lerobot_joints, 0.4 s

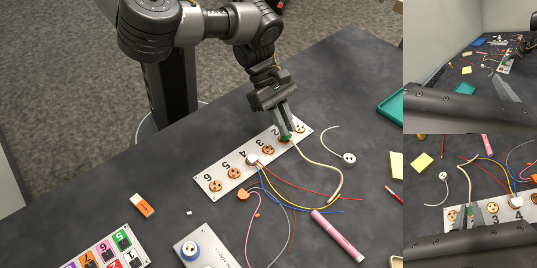R joints 77 -8 -105 87 -68 -55 -11, 544 90 50, 66 15 -74, 21 -98 0, 13. L joints -18 57 44 121 -57 13 -138, 458 439 275, 75 -59 -29, -65 -63 -43, 110. Torso joints 727. Base. Camera 903 -281 625, -58 24 -78, 41 91 -3
{"right_j1.pos": 76.8, "right_j2.pos": -8.3, "right_j3.pos": -105.3, "right_j4.pos": 87.3, "right_j5.pos": -68.2, "right_j6.pos": -54.6, "right_j7.pos": -11.1, "right_grip.pos": 12, "left_j1.pos": -17.7, "left_j2.pos": 56.6, "left_j3.pos": 43.6, "left_j4.pos": 121.1, "left_j5.pos": -57.2, "left_j6.pos": 13.3, "left_j7.pos": -138.2, "left_grip.pos": 100, "t1.pos": 727.0, "forward.pos": 0.0, "left.pos": 0.0, "turn_left.pos": 0.0}

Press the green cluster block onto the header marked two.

{"right_j1.pos": 75.7, "right_j2.pos": -8.5, "right_j3.pos": -107.2, "right_j4.pos": 85.3, "right_j5.pos": -64.0, "right_j6.pos": -54.7, "right_j7.pos": -14.1, "right_grip.pos": 12, "left_j1.pos": -17.5, "left_j2.pos": 56.7, "left_j3.pos": 43.3, "left_j4.pos": 120.8, "left_j5.pos": -57.1, "left_j6.pos": 13.3, "left_j7.pos": -138.4, "left_grip.pos": 100, "t1.pos": 727.0, "forward.pos": 0.1, "left.pos": 0.0, "turn_left.pos": 0.0}
